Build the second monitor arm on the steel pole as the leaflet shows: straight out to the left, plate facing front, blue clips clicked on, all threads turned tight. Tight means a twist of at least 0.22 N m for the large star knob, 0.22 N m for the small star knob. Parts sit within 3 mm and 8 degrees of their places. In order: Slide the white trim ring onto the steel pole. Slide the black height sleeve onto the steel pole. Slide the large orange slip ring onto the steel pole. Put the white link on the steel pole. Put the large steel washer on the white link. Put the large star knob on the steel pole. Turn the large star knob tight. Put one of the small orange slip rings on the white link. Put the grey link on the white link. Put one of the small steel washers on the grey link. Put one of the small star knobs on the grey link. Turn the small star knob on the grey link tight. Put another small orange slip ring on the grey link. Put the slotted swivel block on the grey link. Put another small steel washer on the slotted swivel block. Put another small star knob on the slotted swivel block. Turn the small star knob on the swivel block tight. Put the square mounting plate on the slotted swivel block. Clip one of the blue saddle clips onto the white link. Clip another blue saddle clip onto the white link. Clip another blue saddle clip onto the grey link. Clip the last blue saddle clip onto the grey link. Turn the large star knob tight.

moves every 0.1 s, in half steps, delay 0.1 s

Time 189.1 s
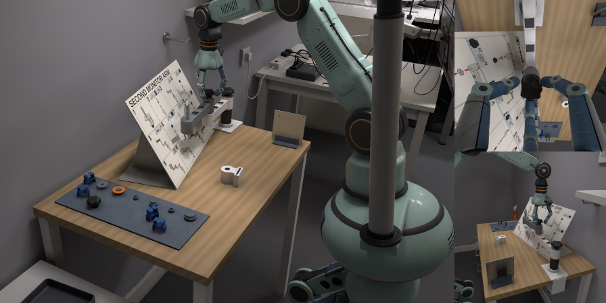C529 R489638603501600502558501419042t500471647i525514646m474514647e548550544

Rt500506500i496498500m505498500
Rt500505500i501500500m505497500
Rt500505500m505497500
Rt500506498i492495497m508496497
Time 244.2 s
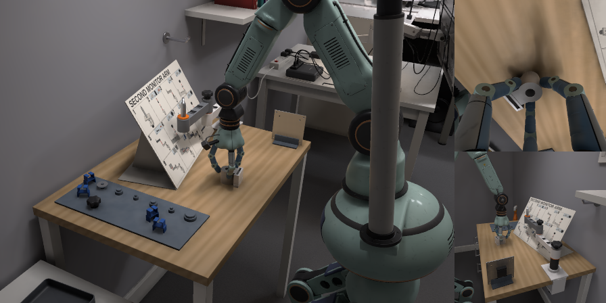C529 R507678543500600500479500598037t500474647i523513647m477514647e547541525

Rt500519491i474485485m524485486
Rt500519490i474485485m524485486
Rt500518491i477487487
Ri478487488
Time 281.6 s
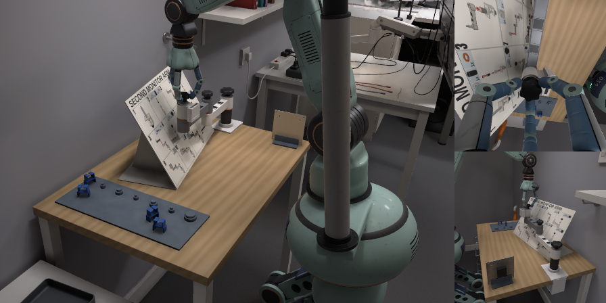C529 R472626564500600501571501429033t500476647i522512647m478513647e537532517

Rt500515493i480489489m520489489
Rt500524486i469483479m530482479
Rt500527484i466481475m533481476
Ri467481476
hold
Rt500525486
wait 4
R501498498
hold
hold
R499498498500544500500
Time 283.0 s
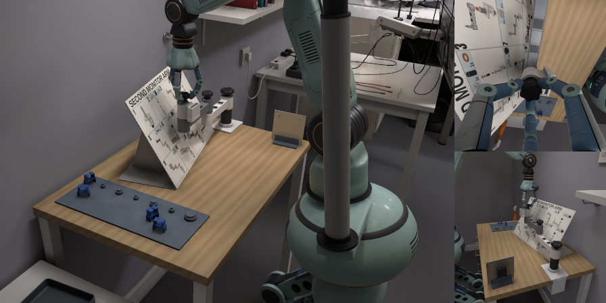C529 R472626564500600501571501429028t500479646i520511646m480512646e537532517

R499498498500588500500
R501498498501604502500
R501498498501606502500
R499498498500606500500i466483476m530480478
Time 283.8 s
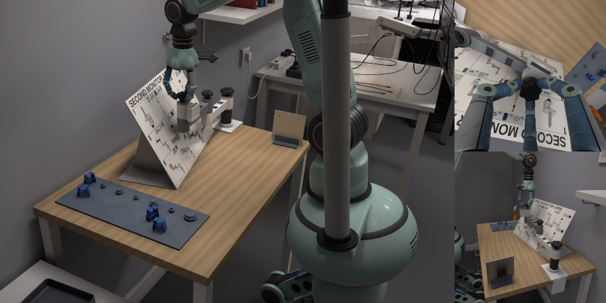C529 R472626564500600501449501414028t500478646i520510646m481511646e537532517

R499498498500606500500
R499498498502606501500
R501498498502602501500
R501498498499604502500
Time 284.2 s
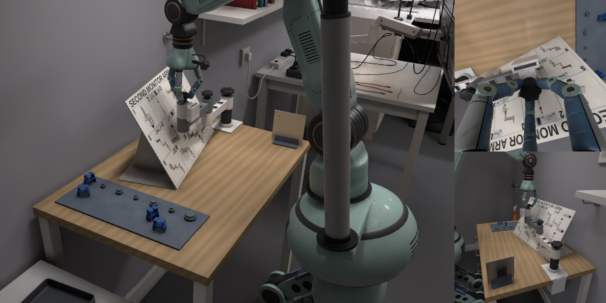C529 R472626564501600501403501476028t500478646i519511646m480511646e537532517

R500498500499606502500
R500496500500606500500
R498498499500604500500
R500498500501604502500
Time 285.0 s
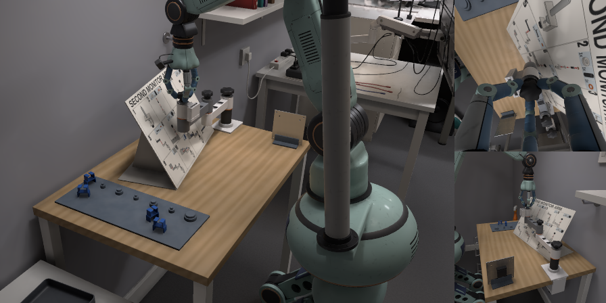C529 R472626564500600501477499597028t500478646i519511646m480511646e537532517

R501498498501606502500
R501498498502606501500m532482478
R500498500500604500500
R500498500499606502500
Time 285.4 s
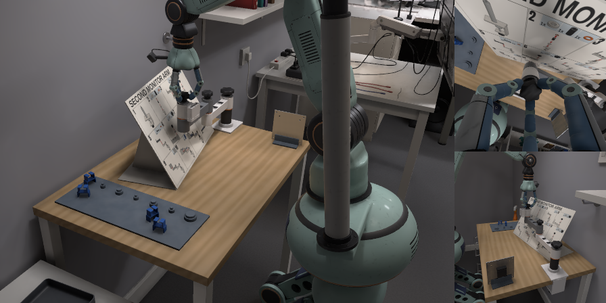C529 R472626564500600501562499579028t500478646i520511646m480511646e537532517

R500496500502604501500
R501496498502604501500
R501498498500606500500
R501498498499604502500
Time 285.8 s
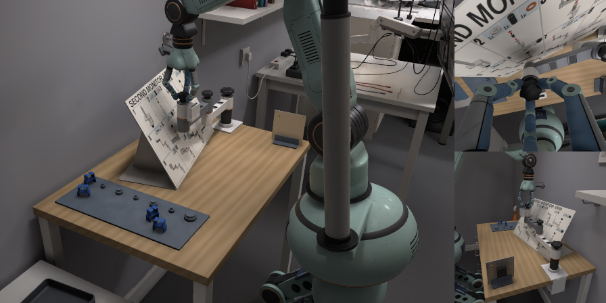C529 R472626564500600501598500521028t500478646i520511646m481512646e538532517

R498498499502596501500t500520490i474486484m525485485
R500496500500562500500t500507497i490495496m509494496
Rt500499500i501500500m499500500
R501498498t500497500i502502500m497501500
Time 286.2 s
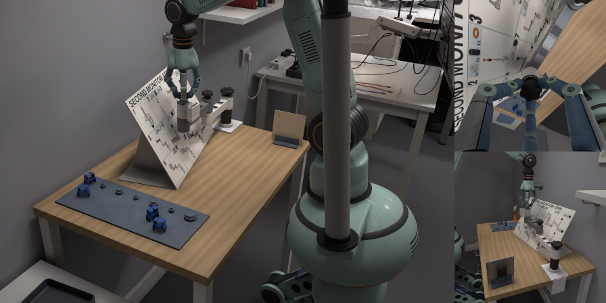C529 R472626564500600501590500457029t500478646i521511646m481512646e537532517

Rt500496500i503503500m496502500
Rt500495500i504503500m495502500
hold
Ri502501500m498501500
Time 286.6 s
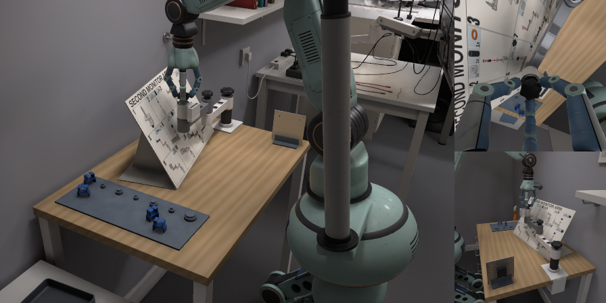C529 R472626564500600501590500456039t500473646i524513647m476514647e538532517

R500500500500494500500i500501500
R500500500500456500500
R500500500500416500500
R500500500500398500500
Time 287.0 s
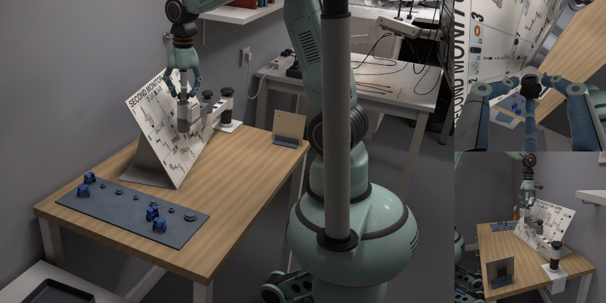C529 R472626564500600501595500469043t500471646i526515647m475515647e538532517

R500500500500396500500
R500500500501396498500
R500500500501396498500
R500500500498396499500
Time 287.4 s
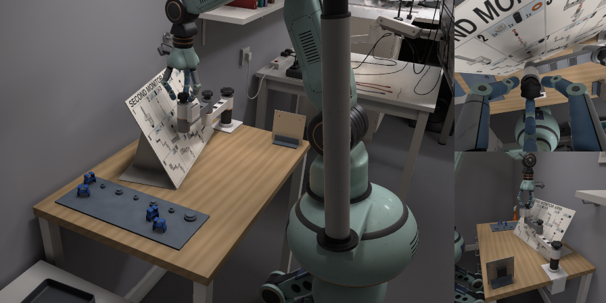C529 R472626564500600501589499545043t500471646i526515647m475515647e538532517

R499500502498396499500
R499500502500396500500
R500500500500396500500
R501500498500396500500
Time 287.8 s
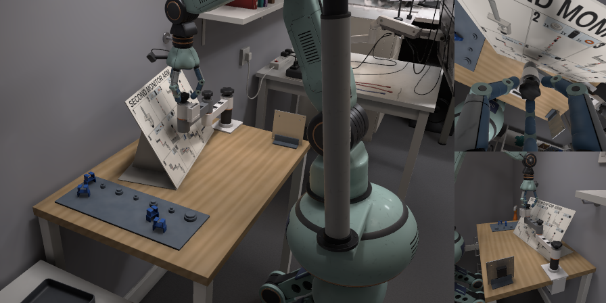C529 R471626564500600501531499595043t500471646i526515647m475515647e538532517

R500500500498396499500
R500500500499396498500
R500500500501394498500
R500500500500394500500
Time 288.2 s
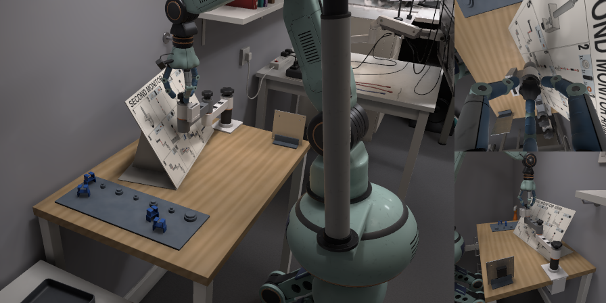C529 R472626564500600501454500589043t500471646i526515647m475515647e537532517

R500500500500396500500
R500500500500394500500
R500500500499394498500
R500500500499394498500
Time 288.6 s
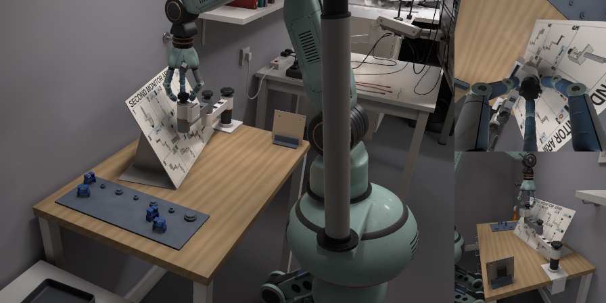C529 R472626564500600501402500520043t500471646i526515647m475515647e537532517

R500500500500394500500
R500500500500396500500
R500500500500394500500
R500500500500396500500
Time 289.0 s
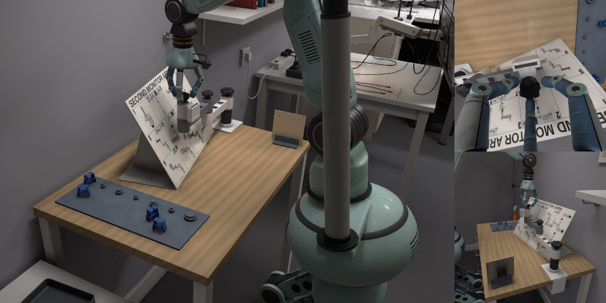C529 R472626564500600501413501451043t500471646i526515647m475515647e537532517

R500500500501396498500
R500500500501396498500
R500500500500394500500
R500500500500394500500
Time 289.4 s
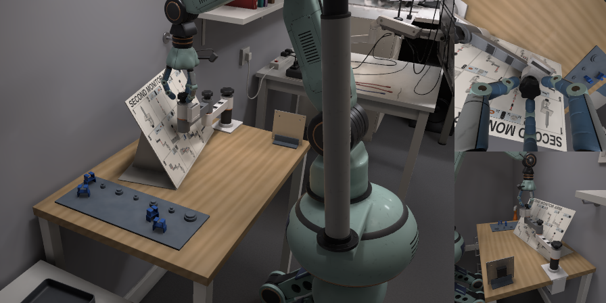C529 R472626564501600501472501404043t500471646i526515647m475515647e537532517

R500500500501396498500
R500500500501396498500
R500500500498402499500t500504500i495497500m504497500
R500502500498438499500
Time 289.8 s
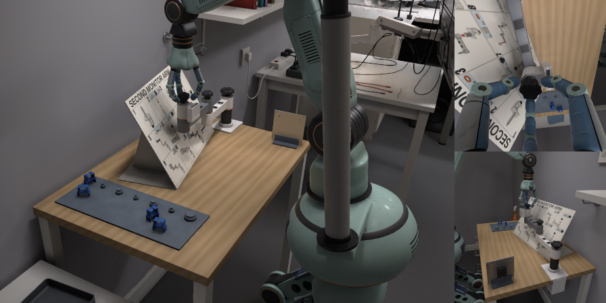C529 R471626564500600502549501413043t500471646i526515647m475515647e538532517

R500502500500478500500t500504500i495497500m504498500
R500502500t500504500i495497500m505498500
Rt500504500i500499499m504498500
Rt500501500i498498499m501499500
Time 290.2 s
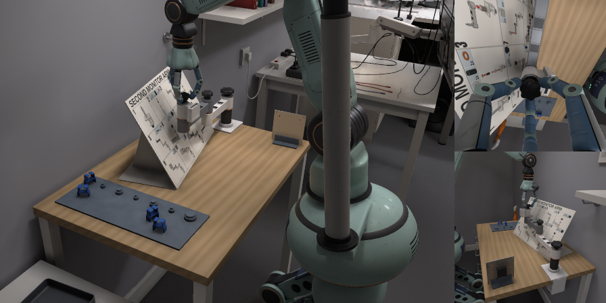C529 R472626564500600501571501430033t500475647i521513648m479512647e537532517

R500500500t500510495i485491492m513492493
Rt500518491i474485486m523487486
Rt500519491i474485485m524486486
R500500500m524487486
Ri476485486
R500500500
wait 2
R500500500500544500500
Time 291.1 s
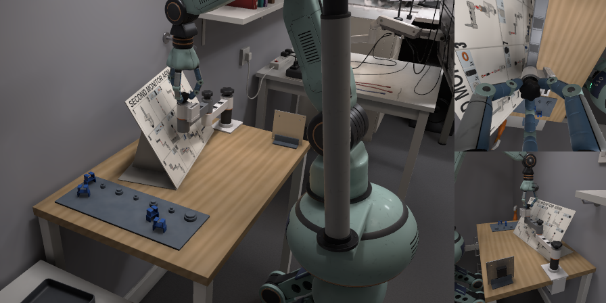C529 R472626564500600501571501430029t500477646i520512646m480510646e537532517

R500500500500588500500
R500500500500604500500t500520490i474485484m524487485
R499500502500604500500t500523489i471484482m527485483
R500500500502604501500t500525487i468483479m530483480
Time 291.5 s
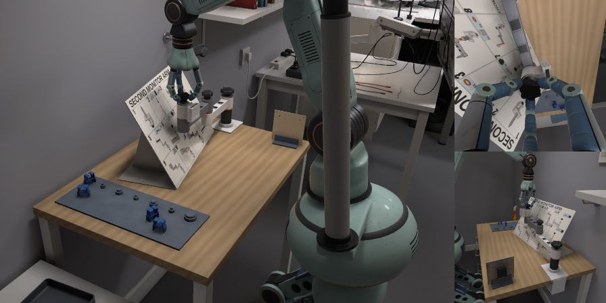C529 R472626564501600501517501401029t500477646i520511646m481511646e537532518

R500500500502606501500t500526486i466482477m531482478
R500500500499606502500m530481478
R500500500499604502500
R500500500500604500500
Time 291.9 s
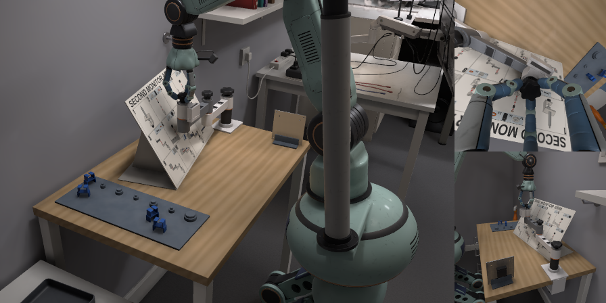C529 R472626564500600501449501414029t500477646i520511646m482511646e537532517

R500500500500606500500
R500498500500606500500
R501498498502606501500
R501500498502606501500
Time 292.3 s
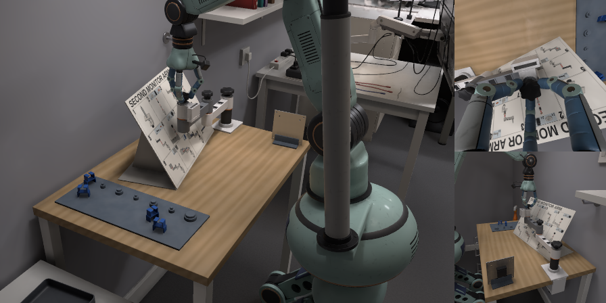C529 R472626564501600501403501475029t500477646i520511646m481511646e537532518

R500500500499604502500
R500498500499604502500
R498498499500604500500
R499500498502606501500
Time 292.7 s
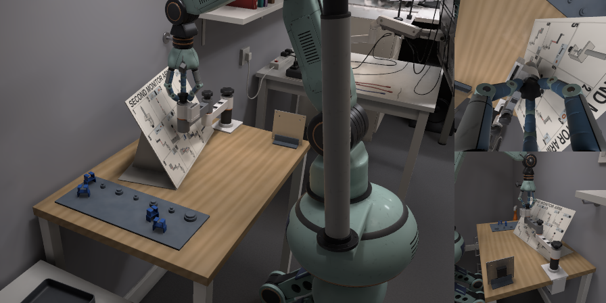C529 R472626564500600501414500551029t500477646i520511646m481511646e537532518

R501500498502606501500
R501498498499606502500
R500498500499604502500
R500498500500604500500
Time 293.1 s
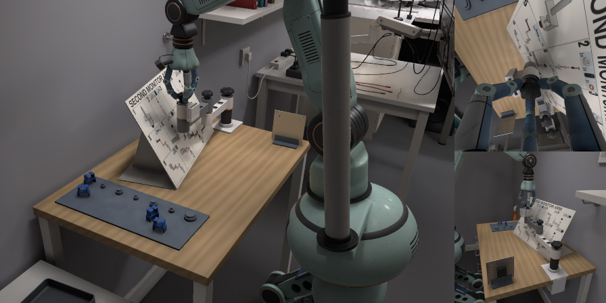C529 R472627564500600501477499597029t500478646i520511646m481511646e537532517

R500500500500606500500
R500500500502606501500
R501498498502606501500
R500498500500606500500
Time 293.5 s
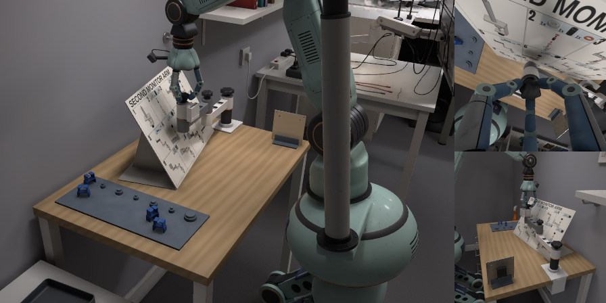C529 R472627564500600501553499585029t500477646i520511646m481511646e537532517

R500500500500604500500
R500500500502604501500i466483477m530481478
R500498500502604501500
R500498500499604502500
